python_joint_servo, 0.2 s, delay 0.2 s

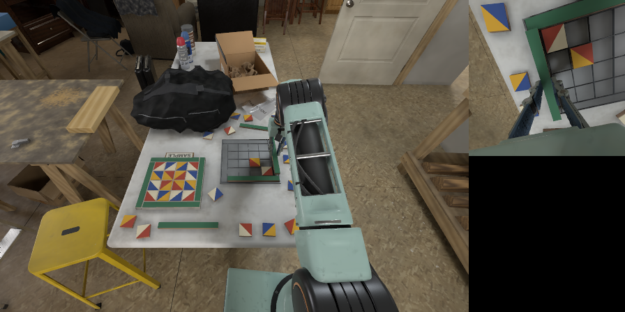R joints -8 70 -14 61 17 51 -13, 664 8 53, -1 0 -100, -9 100 0, 24. Torso joints 408. Base. Camera -3 142 799, 64 6 -77, 9 -100 0
arm.servo_j([-0.134, 1.230, -0.240, 1.063, 0.294, 0.892, -0.230])
arm.gripper.move(0.024)
torso.move(0.408)
base.move(0.000, 0.000, 0.000)

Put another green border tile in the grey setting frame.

arm.servo_j([-0.135, 1.228, -0.240, 1.069, 0.293, 0.878, -0.231])
arm.gripper.move(0.019)
